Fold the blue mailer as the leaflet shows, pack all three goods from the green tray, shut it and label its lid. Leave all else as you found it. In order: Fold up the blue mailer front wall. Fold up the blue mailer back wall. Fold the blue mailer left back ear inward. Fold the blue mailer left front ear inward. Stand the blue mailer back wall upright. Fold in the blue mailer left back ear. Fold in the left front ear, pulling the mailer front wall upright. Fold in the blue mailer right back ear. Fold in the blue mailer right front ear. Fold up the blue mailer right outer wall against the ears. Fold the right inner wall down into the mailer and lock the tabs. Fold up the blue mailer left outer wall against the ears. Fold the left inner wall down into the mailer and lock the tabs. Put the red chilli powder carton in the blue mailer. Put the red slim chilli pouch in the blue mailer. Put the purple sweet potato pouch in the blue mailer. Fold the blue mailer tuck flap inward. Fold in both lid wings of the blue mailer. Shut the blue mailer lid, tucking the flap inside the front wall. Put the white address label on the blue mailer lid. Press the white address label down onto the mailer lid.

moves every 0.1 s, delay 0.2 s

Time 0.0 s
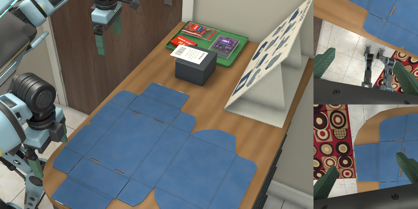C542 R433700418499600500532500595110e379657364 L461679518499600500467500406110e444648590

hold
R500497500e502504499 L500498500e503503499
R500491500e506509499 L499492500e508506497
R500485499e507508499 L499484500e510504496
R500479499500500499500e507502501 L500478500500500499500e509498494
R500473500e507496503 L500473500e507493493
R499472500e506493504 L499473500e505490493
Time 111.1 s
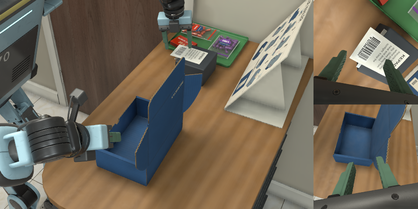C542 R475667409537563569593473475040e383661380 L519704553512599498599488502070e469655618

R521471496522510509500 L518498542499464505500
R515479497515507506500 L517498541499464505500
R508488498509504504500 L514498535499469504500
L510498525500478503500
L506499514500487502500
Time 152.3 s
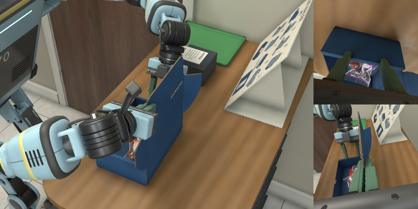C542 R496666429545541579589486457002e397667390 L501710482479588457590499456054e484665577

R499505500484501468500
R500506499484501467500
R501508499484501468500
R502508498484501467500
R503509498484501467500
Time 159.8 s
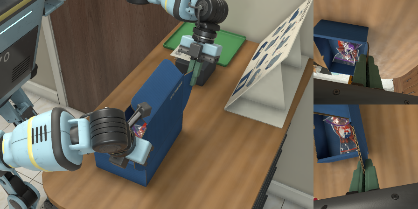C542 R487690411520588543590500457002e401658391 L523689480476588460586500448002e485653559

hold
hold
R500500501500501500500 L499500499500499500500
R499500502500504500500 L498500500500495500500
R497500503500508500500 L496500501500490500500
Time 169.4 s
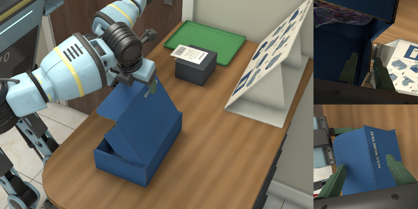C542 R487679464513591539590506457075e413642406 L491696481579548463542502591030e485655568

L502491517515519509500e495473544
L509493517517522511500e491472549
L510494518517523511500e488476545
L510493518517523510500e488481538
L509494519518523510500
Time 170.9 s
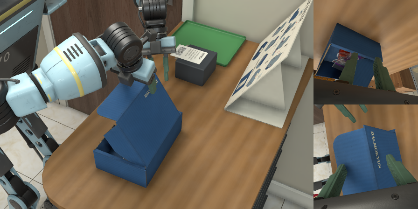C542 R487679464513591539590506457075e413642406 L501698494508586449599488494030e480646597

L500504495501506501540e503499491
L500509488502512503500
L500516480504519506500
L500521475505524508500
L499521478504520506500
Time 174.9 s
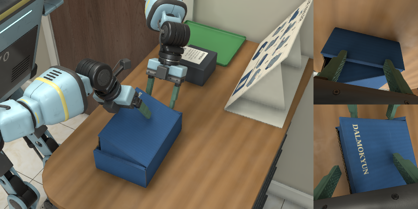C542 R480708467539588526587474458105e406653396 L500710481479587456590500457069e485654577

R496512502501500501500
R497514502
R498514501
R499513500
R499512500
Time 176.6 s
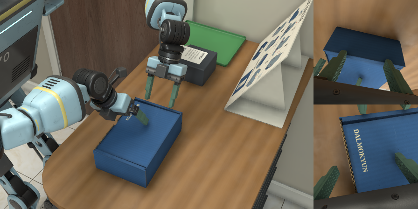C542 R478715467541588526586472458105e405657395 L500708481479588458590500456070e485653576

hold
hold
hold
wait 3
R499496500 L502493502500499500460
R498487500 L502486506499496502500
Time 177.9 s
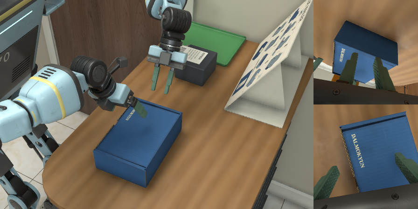C542 R478704465539589524581479446105e404650395 L500701490477581446597514481030e482651590

R503498479507527509500 L498495525492470520500
R503498479507527509500 L499495527492470520500
R503498479507527509500 L499495529491471521500
R503498479507527509500 L501499535490474523500
R504498480507527509500 L503502542488476524500
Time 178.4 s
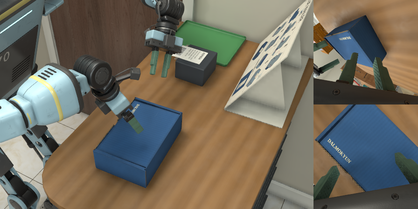C542 R480702453534592517545500411105e402649393 L499697504486563423580552529030e471655614

R504498480507527509500 L505504547487477524500
R503498480507527509500 L506505550486477524500
R503498479507526509500 L506505550486478524500
R503498479507526509500e500495500 L507506550486478524500
R503498480507527509500 L508506551486478524500
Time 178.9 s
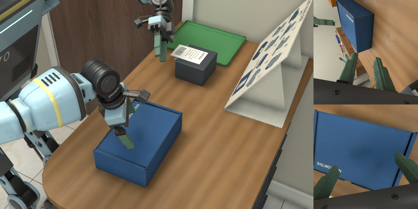C542 R482701442526595515493517402105e402649393 L502699531502538407531588536030e451657635

R503497480507527509500 L509507550486478524500
R503497480507527509500 L511510543487480521500
R504498481507527509500 L512515533489484517500
R504499481507526509500 L512517518494490511500
R503498482507525509500 L510516504498496504500
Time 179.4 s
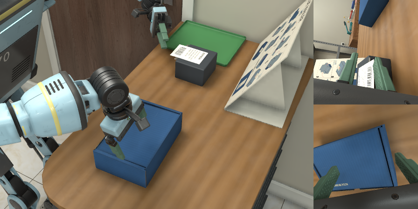C542 R484699430517597517437524426105e402648393 L509706557528519406479597514030e438654643

R502498486505519507500 L505510498
R502499491503512504500 L501503499
R500500496501506502500
R500500499
hold
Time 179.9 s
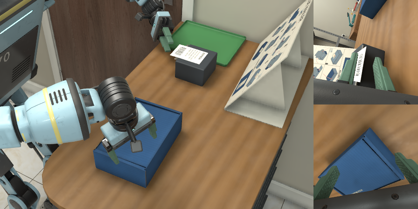C542 R485698424512597520418521446105e403648393 L510709557529519406478597513030e440655642

hold
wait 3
L500499500
hold
hold
hold
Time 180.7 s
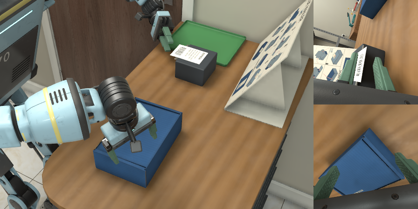C542 R485698424513597519419521446105e403647394 L510709557529519406478597513030e440655642

L507502493
L513504487
L513505486
L510503489
L505501494
hold
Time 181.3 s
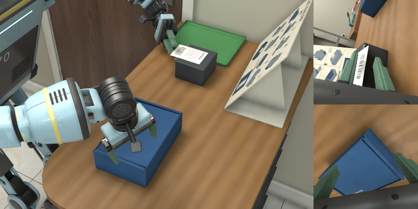C542 R485698424512597519419521446105e403647394 L515710552529519406478597513030e445658639

hold
hold
L500500500500500500470
hold
hold
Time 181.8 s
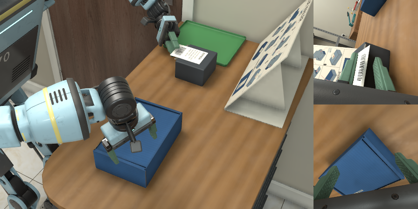C542 R485698424512597519419521446105e403647394 L516710551529519406478597513028e446658639

hold
hold
L499508500501500502500
hold
hold
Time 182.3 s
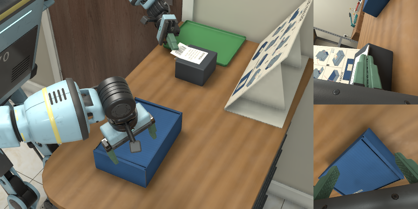C542 R484698424513597519419521446105e403648394 L516709551529517406479597511000e446658639

L498505501
L497501502
L494495503
L492488504
L491480506
L492476505
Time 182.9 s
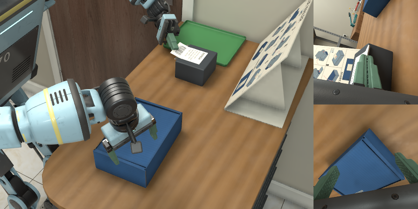C542 R485698424512597519419521446105e403648394 L514706552529518406478597512000e443657640

L494475503
L495475503
L496481502
L497487501
L499494501
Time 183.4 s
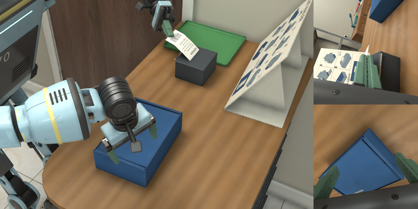C542 R485698424512597519419521446105e403647394 L511694554529519406477597512000e436652644

hold
hold
hold
R500500500500500500460 L497500492
R500500500500500500460 L494500482
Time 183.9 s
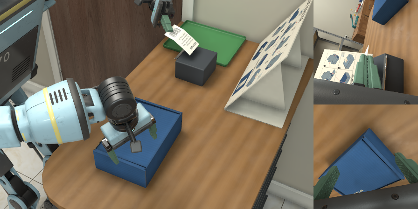C542 R485698424512597519419521446105e403647394 L510692554529519406477597512000e435651644

R500500499500500500460 L490499469
R500500499500500500460 L487499459500499500500
R500500500500500500461 L486500454
L486499454501499501500
L486499457
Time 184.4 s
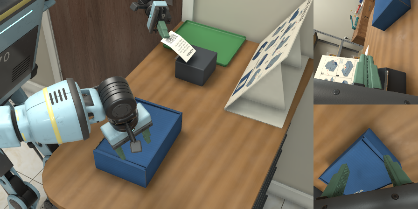C542 R485698424512597519419521446051e403647394 L506692539529519406477597512000e441654642

L488499462500499500500
L490499468
L492500476
L494500482
L495500484
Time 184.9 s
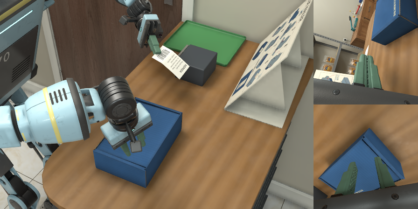C542 R485698424512597519419521446034e403647394 L499691518530520407476596513000e450660635

L495500484
L494500481e506524490
L491499470500499501500
L487500460
L486499455
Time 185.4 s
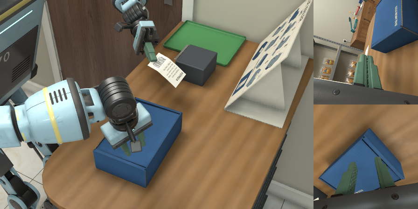C542 R485698424512597519419521446034e403648394 L496692507530521407475596513000e454673629

L486499454500499500500
L486499454500498501500
L485499454
L485499454
L485499453500499500500
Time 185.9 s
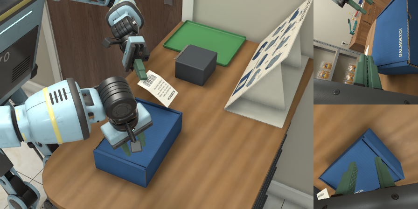C542 R485698424512597519419521446034e403647394 L488692482532521408474596513000e462697606

L486500454
L486500455500499501500
L486504461501499502500
R501501501 L487508469502500503500
R504503509498500501500 L489515483503500505500
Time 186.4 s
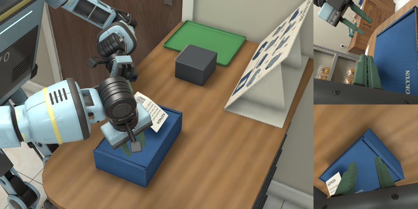C542 R485698424512597519419521446034e403647394 L479692455533523408472595513000e464708577

R509507520495500503500 L492522496503500507500
R514509531491500504500 L493524503503500507500
R517512536489500505500 L494522504503500507500
R517516534489500505500 L495517503503500506500
R514519529491501504500 L497512502502500504500
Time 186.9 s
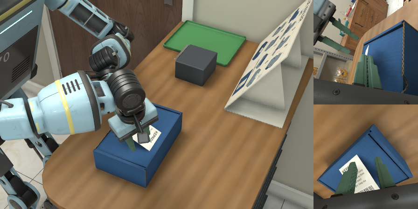C542 R489701434508599510418512444034e414647406 L474701451530531410462591518000e461712573

R508521517495501503500
R503521506
R501515500 L500500500
R500507500
R500506499
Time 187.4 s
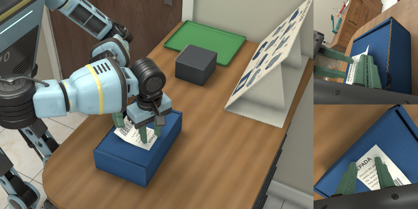C542 R494712444502600499417501444034e421650417 L473706452528534410458588520000e460713574

hold
hold
hold
L500499500500500500510
L500499500500500500509
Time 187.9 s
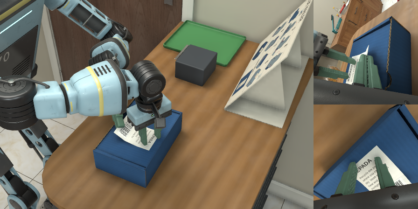C542 R494712444502600499417501444034e421651418 L473706452528534410458588520000e460713574

R500504500
hold
L500499502
L498496509
L495494516501501499500
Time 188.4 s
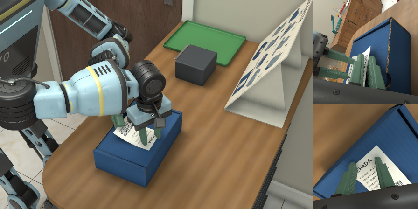C542 R494712444502600499417501444034e421651418 L473706452528534410458588520008e460713574

L490493523502503497500
L486496525504506493500
L484504517506512488500
L484512507508516484500
L486519502509515484500
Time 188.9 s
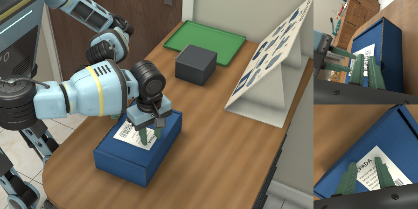C542 R494712444502600498417501444034e421651418 L467704463523537410470591529008e463707586

L489522498507512488500
L497523493504506494500
R499504500 L503519490501502498500
R496504501 L506511492
R491504504 L506503496
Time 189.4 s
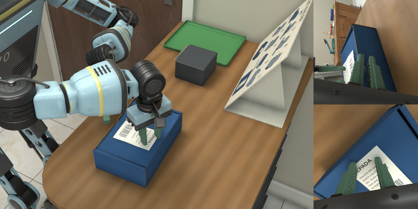C542 R494712444502600498417501444034e421651417 L463714461515542411493591542008e465704586

R485505507
R480505510
R477505512
R476505512 L504500499
R477504512
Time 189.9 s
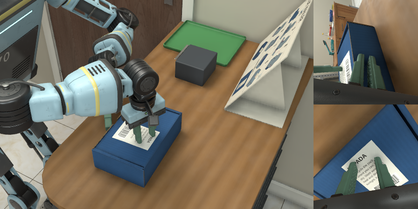C542 R488712447503600498417501444033e418650412 L464716460514542410494591542008e466704585

R477504512501500501500
R478504511
R479504510
R484504508
R489504506
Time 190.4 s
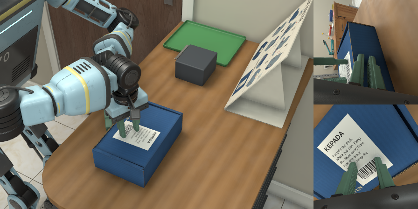C542 R477713453503600498417501444033e414649406 L464716460514542410494591542008e466704585

hold
hold
hold
R497494501501500500540 L499495506500499500540
R496484499501500500540 L497489514500499500540
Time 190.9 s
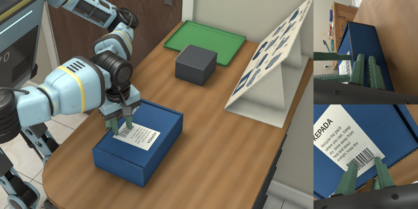C542 R474713454503600498417501444033e414648405 L464716460514542410494591542008e466704585

R492471491500501500540e491481491 L498482525500500500540
R484467484500500500531 L503478534500500500540
R475469475 L512476538500500500538
R469474468 L521477539
R466477465 L524478538
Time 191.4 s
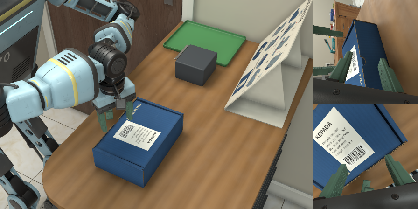C542 R468701450503600499418502444080e406640398 L465707473515542410494591542064e467695600

R468479466 L524479537
R475484474 L518483529
R483489483 L512489518
R492495492 L506495508
hold
